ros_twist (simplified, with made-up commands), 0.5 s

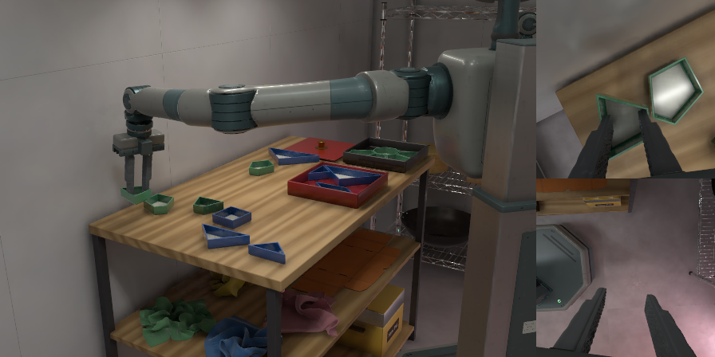R 421 -318 228, 0 0 -100, 55 -84 0, 52. L 332 892 81, 9 10 -99, 44 -89 -5, 35. Base. Camera -1235 878 637, 92 -21 -33, -22 -97 -1

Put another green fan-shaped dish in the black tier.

right_twist: {linear: {x: 0.000, y: 0.000, z: 0.000}, angular: {x: 0.00, y: 0.00, z: 0.00}}
right_gripper: {position: 0.052}
left_twist: {linear: {x: 0.101, y: -0.212, z: 0.006}, angular: {x: 0.00, y: 0.03, z: -0.28}}
left_gripper: {position: 0.043}
cmd_vel: {linear: {x: 0.000, y: 0.000}, angular: {z: 0.000}}
